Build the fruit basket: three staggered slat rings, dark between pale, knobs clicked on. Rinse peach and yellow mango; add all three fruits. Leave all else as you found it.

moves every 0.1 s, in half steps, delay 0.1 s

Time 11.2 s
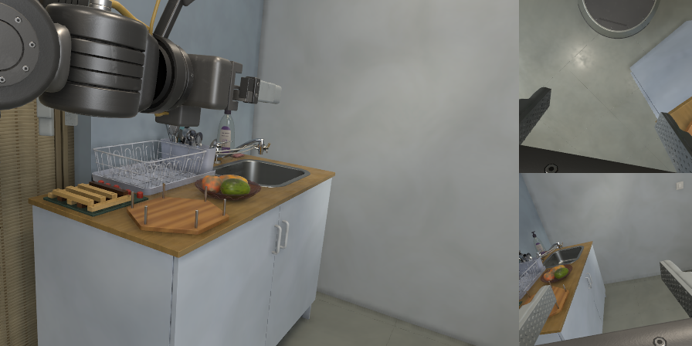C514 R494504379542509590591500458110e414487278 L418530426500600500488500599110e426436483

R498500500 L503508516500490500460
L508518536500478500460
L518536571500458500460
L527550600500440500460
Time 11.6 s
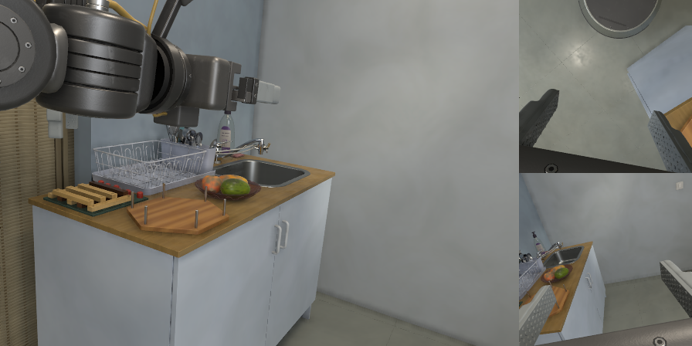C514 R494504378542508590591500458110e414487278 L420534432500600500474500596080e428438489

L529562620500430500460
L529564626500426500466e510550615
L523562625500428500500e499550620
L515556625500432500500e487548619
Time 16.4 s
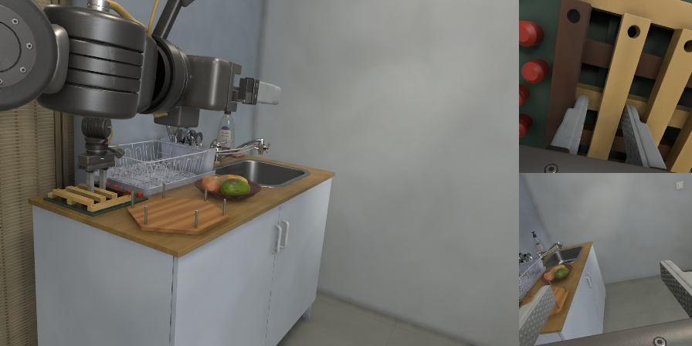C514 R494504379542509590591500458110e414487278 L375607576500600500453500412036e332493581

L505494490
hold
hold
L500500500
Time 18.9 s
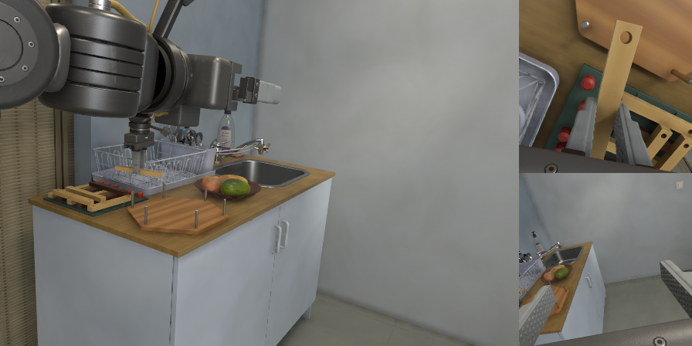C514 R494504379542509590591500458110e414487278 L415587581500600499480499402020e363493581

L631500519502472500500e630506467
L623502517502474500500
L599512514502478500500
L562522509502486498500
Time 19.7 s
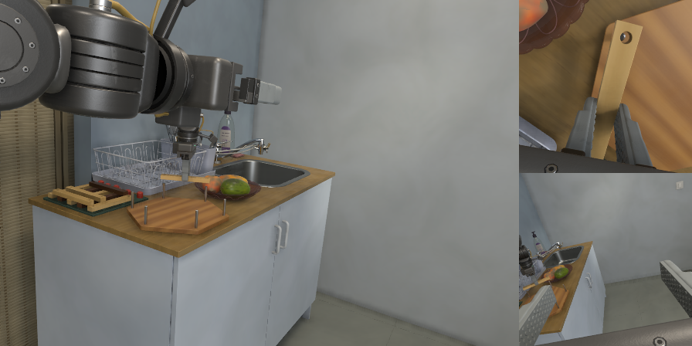C514 R494504379542509590591500458110e414487278 L446592585500600500503500400020e392498571

hold
L500500500
hold
hold
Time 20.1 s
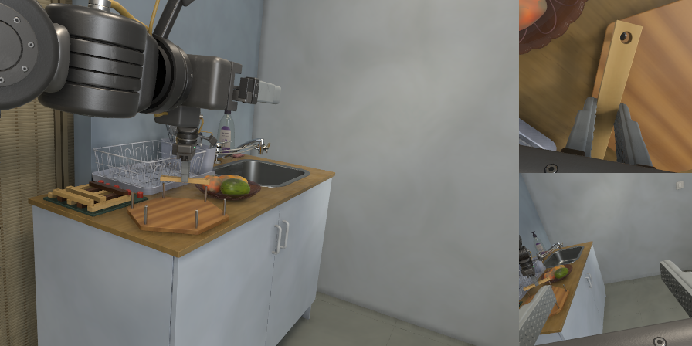C514 R494504379542509590591500458110e414487278 L446593585500600500503500400020e392498572

L500504500
L500508500
L500516500
L500522500
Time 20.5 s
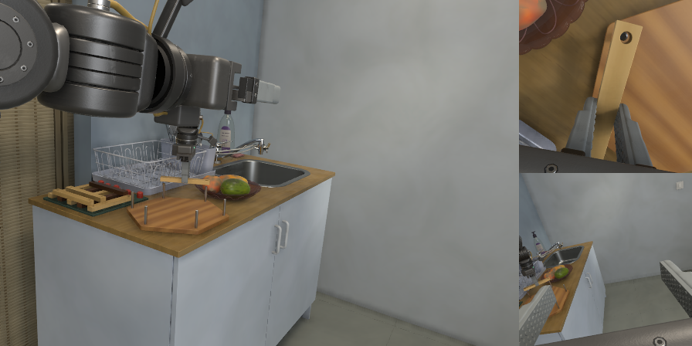C514 R494504379542509590591500458110e414487278 L446594585500600500503500400020e393499571

L500528498
L500532500
L500538500
L500540500
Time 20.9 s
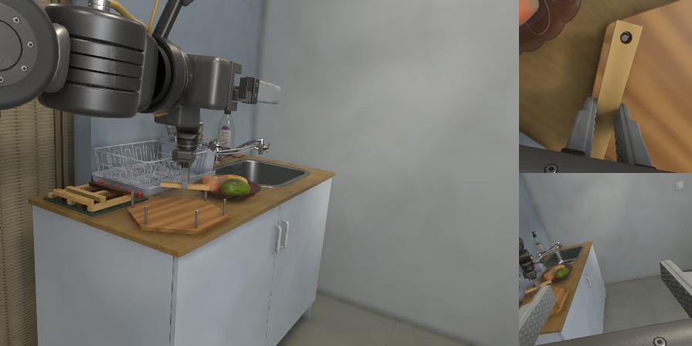C514 R494504379542509590591500458110e414487278 L446600585500600500503500400020e394502570

L500538500
L500532500
L498524500
L500516500
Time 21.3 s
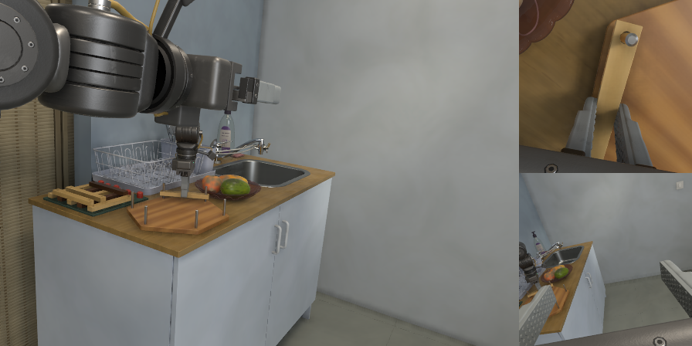C514 R494504379542509590591500458110e414487278 L446606585500600500503500400020e396506568

hold
hold
hold
L498500500500500500516
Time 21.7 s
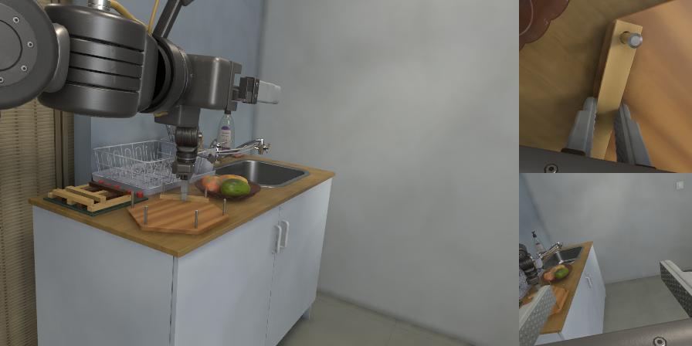C514 R494504379542509590591500458110e414487278 L446608585500600500503500400020e396507568

hold
L500500500
hold
hold
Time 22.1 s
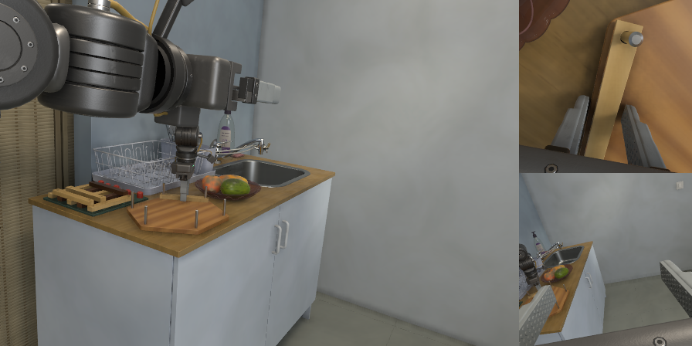C514 R494504379542509590591500458110e414487278 L446608585500600500503500400036e396507568

hold
L500492500
L500480500
L498458500
L496436500
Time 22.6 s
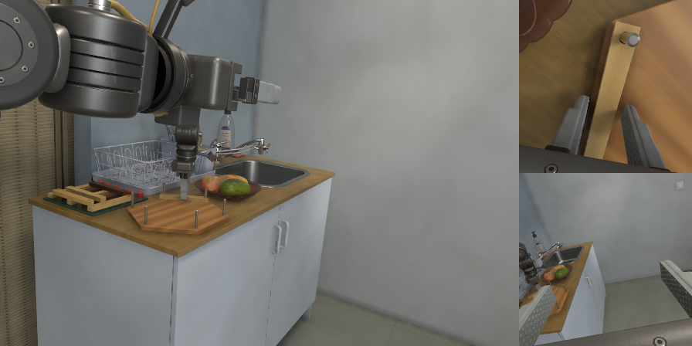C514 R494504379542509590591500458110e414487278 L446606585500600500503500400036e396506568

L482424495500502500500
L463430490500506500500
L433448482500512502500
L407468477498518502500
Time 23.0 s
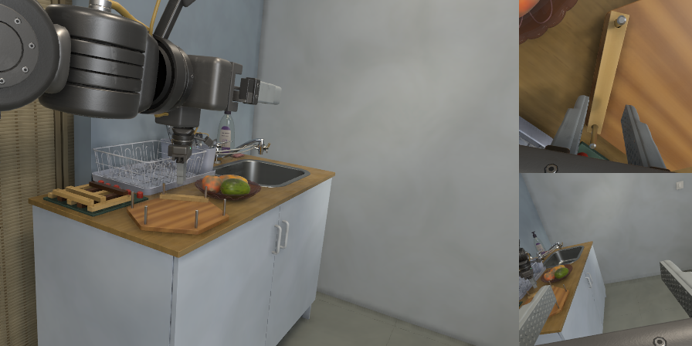C514 R494504379542509590591500458110e414487278 L439591583500600501498501400036e384497575

L386486470498524500500
L370494467498526500500
L364500462500526500500
L362500462500526502500
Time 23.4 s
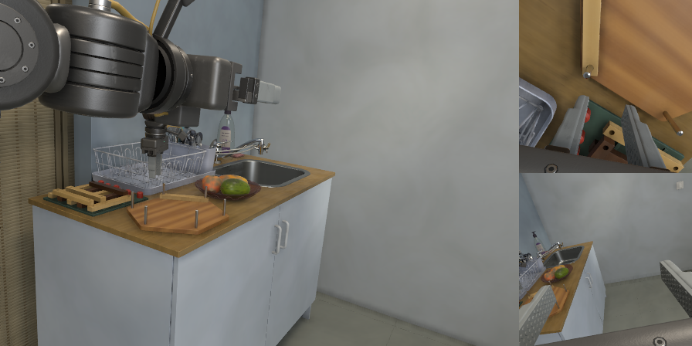C514 R494504379542509590591500458110e414487278 L415589577501600501482501402036e360494582

L362502462498528502500
L364502464498528502500
L364502464498526502500e378488489
Re500502498 L370504465498526500500e381490483
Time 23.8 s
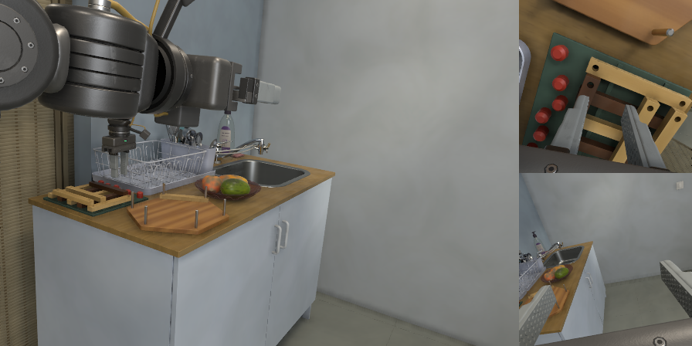C514 R494504379542509590591500458110e414487278 L389589570500600501464501407036e336492582

L388514470498522500500e401492478
L421528478500516500500e441492485
L453538487500508502500e474500495
L480536495e500504500
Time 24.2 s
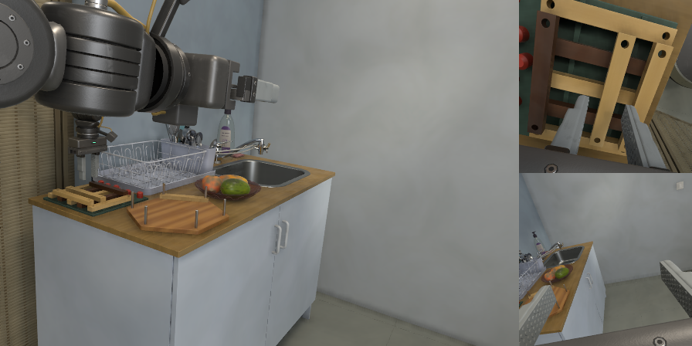C514 R494504378542508590591500458110e414487278 L372593565500600501453501411036e323491579

L496524500
hold
L500502500
hold
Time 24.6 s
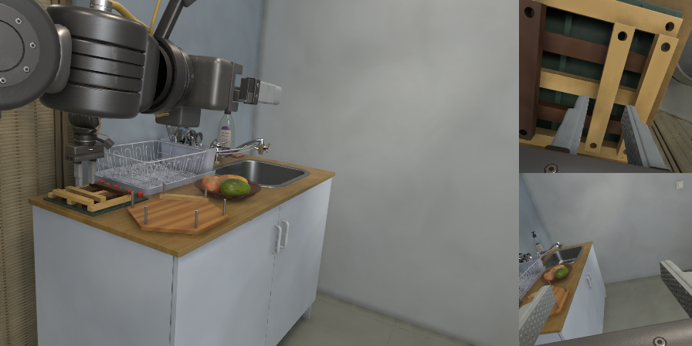C514 R494504379542509590591500458110e414487278 L370597565500600500453500412036e323491579

hold
L502500500500502500500
hold
L500504500
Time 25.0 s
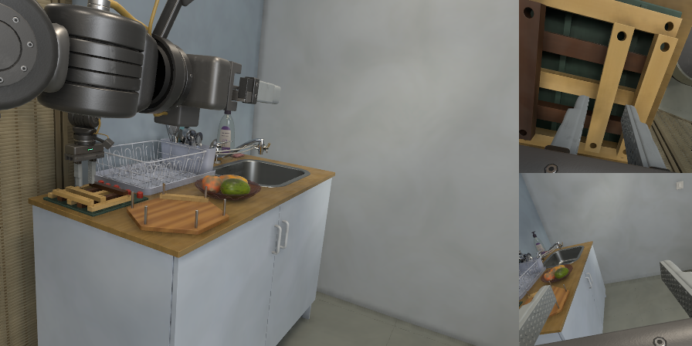C514 R494504379542509590591500458110e414487278 L371597565500600500452500412036e324491579

L500510500
L500522500
L500536500
L500538500
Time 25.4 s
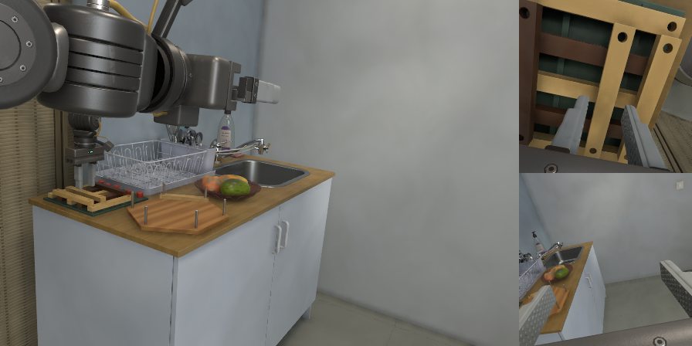C514 R494504379542509590591500458110e414487278 L371602565500600500452500412036e326492580

L500530500
L500518500
hold
hold
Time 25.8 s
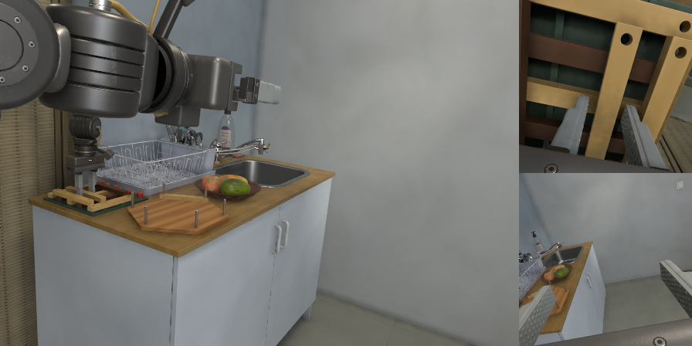C514 R494504379542509590591500458110e414487278 L371606565500600500452500412036e330493581

hold
L500500500
L500500500500500500464
hold
hold
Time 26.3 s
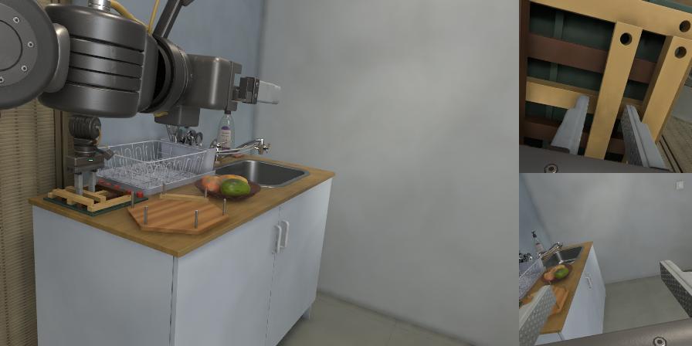C514 R494504379542509590591500458110e414487278 L371606565500600500452500412032e330493581

hold
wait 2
L500498500
L500488500
L500472500
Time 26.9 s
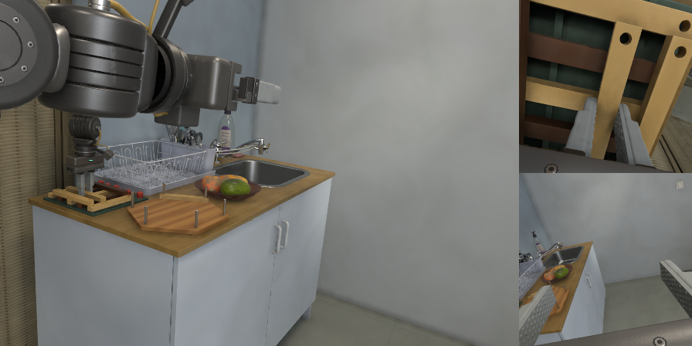C514 R494504379542509590591500458110e414487278 L371606565500600500452500412020e330493581

L504446498500498500500
L510428497500496500500
L529426492500488500500
L551438487500478500500
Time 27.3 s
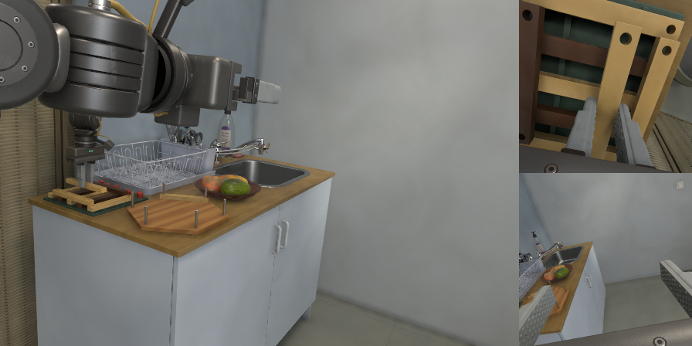C514 R494504379542509590591500458110e414487278 L372595564500600500454500411020e324491579

L585460481500464500500
L611478476500452502500
L630492469500444502500
L636498467500442500500
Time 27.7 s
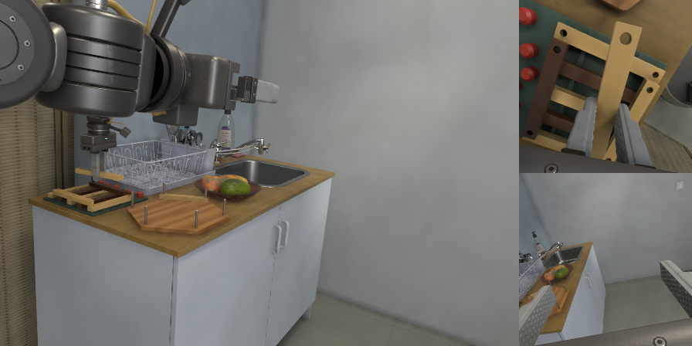C514 R494504379542509590591500458110e414487278 L386587561500600500475500403020e336492582

L638500464500440500500e651508494
L638498466500440498500
L640496466500440498500
L636500466500440500500
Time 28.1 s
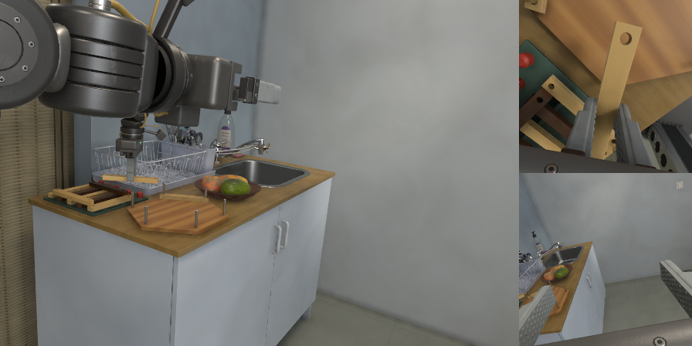C514 R494504379542509590591500458110e414487278 L413587555500600500515500401020e365494581

L638500466500440500500
L638500468500440500500e627504445
L638500468502440498500
L636498466502440498500
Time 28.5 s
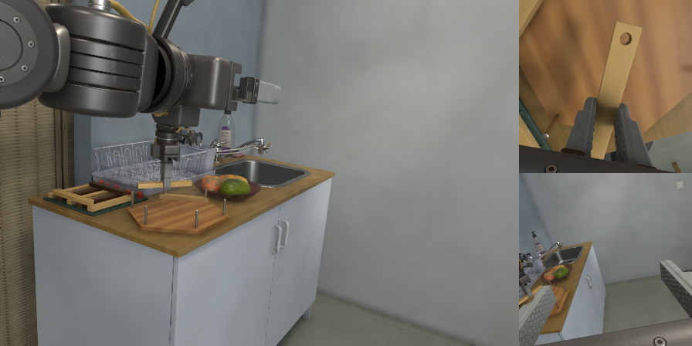C514 R494504379542509590591500458110e414487278 L441587548499600499554500416020e391495572

L632500465502442498500e613498418
L624502469500446498500e605494414
L593514479500460498500e578506428
L555526489500476498500
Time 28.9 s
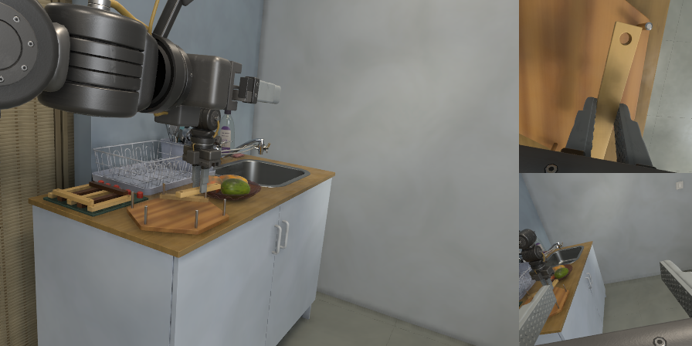C514 R494504379542509590591500458110e414487278 L467587541500600500582500443020e414495557

L520528499
L504520502
L498510504502500500500
hold
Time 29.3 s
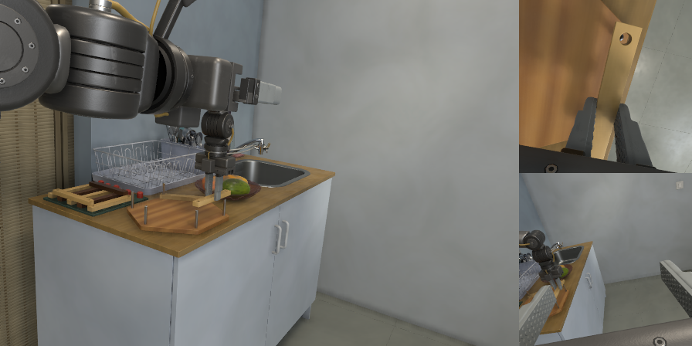C514 R494504379542509590591500458110e414487278 L475592540500600500588500452020e419499550

L500500500500500500500
hold
hold
L498504500
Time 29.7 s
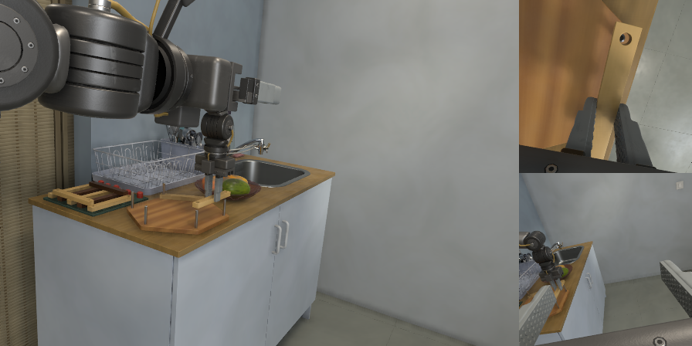C514 R494504378542509590591500458110e414487278 L475593540500600500588500452020e420499550

L498508500
L500516500
L500520500
L500528500
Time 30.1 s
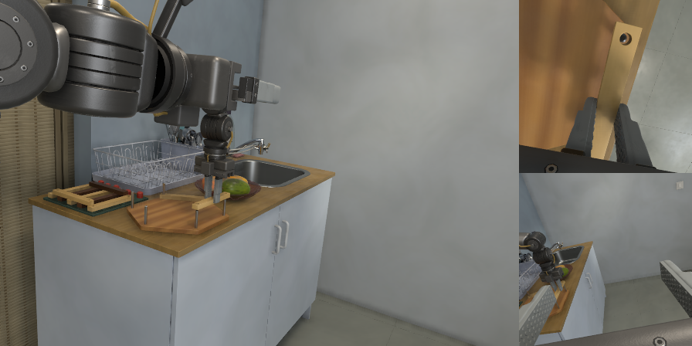C514 R494504379542509590591500458110e414487278 L474594540500600500588500452020e420500550

L500534500
L500540500
L500538500
L500536500
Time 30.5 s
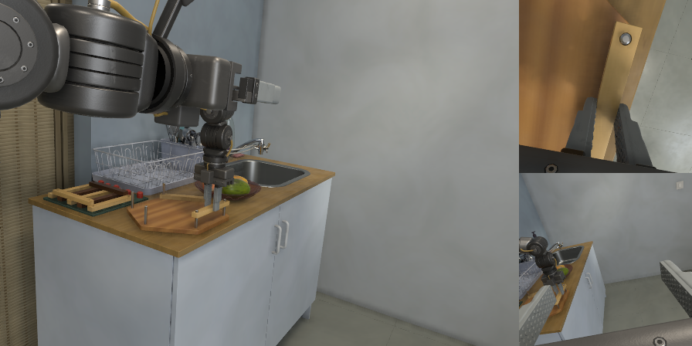C514 R494504379542509590591500458110e414487278 L474602540500600500588500452020e421505547

L500534500
L500526500
L500516500
L500506500
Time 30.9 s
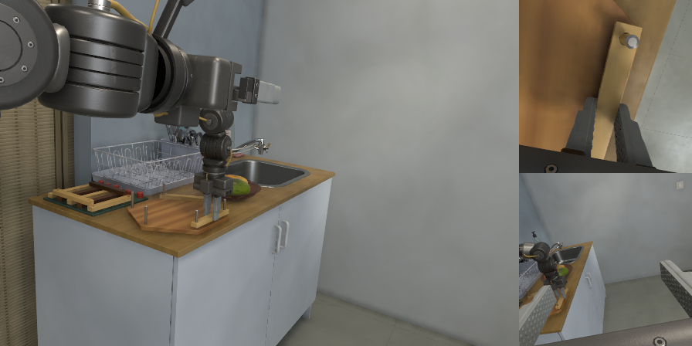C514 R494504379542509590591500458110e414487278 L474608540500600500588500452020e421509546

hold
hold
L500500500500500500516
hold
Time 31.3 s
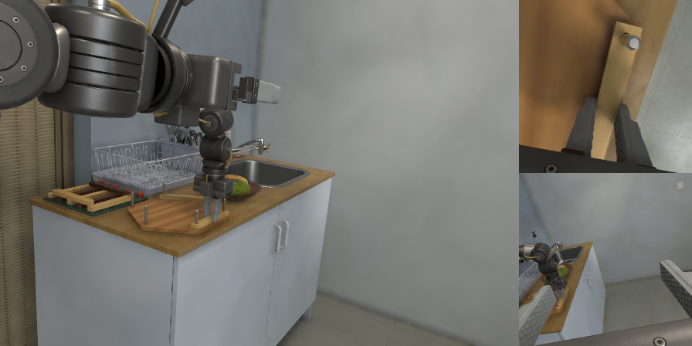C514 R494504379542509590591500458110e414487278 L474608540500600500588500452021e421509545

hold
hold
L498498500
L498486500
L500470500
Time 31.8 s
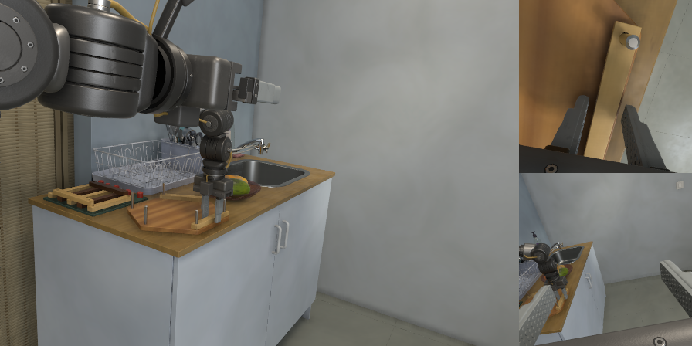C514 R494504379542509590591500458110e414487278 L474608540500600500588500452036e421509546

L498444502500498500500
L492426502500496500500
L470424504500488500500
L444438507500478500500
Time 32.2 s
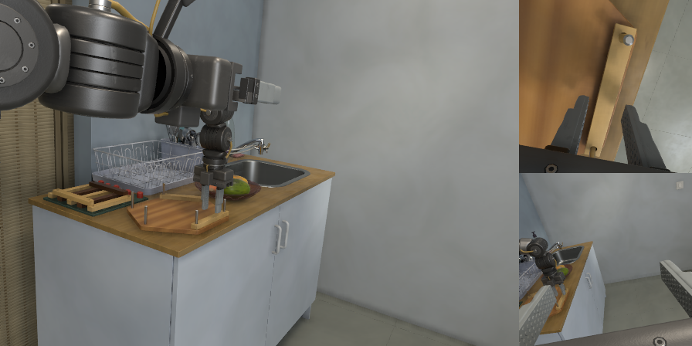C514 R494504379542509590591500458110e414487278 L473597540500600500589500454036e418501552

L409460513500464502500
L385480518500452502500e410488577
L367494521498444502500e395492578
L359498520498442500500
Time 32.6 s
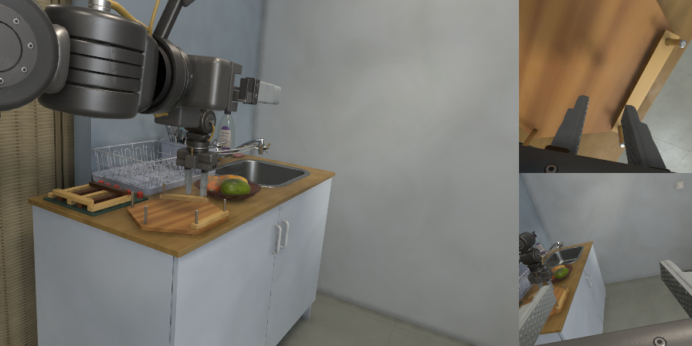C514 R494504379542509590591500458110e414487278 L458590542500600501597500474036e406499563

L355500518498442502500
L355500518500440502500
L355502518500440502500
L357502520498440502500
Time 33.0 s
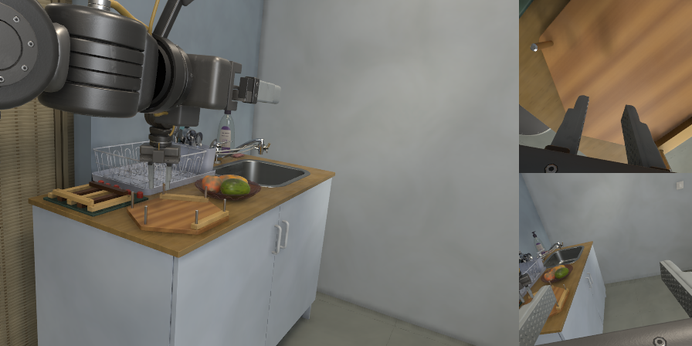C514 R494504379542509590591500458110e414487278 L427589546501600501598499519036e377498578

L355502520498440502500
L355500520498440500500
L355500518500442500500
L359500518500442502500
